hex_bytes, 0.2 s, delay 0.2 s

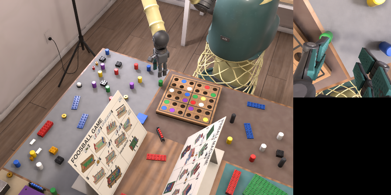R 69 1288 1324, 0 100 0, -38 0 92, 56. Base. Camera 1373, 0 76 65, 100 1 0

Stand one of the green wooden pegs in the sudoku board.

8047937FE7F57FF9E3801800800800
